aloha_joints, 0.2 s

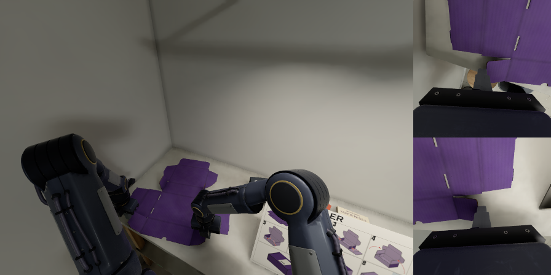R joints -39 63 13 94 -38 50 71, 346 125 48, 0 -8 -100, 12 -99 8, 0. L joints 33 25 -18 110 -19 29 -26, 301 498 48, -1 7 -100, 12 -99 -7, 0. Torso joints 529. Base. Camera 56 31 760, 78 27 -57, 33 -95 0
[0.584, 0.438, -0.307, 1.928, -0.323, 0.507, -0.460, 0.00, -0.680, 1.097, 0.223, 1.637, -0.662, 0.868, 1.245, 0.00, 0.529, 0.000, 0.000, 0.000]

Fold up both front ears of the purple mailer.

[0.637, 0.436, -0.268, 1.899, -0.281, 0.543, -0.522, 0.00, -0.660, 1.073, 0.227, 1.669, -0.663, 0.834, 1.237, 0.00, 0.528, 0.000, 0.000, 0.000]
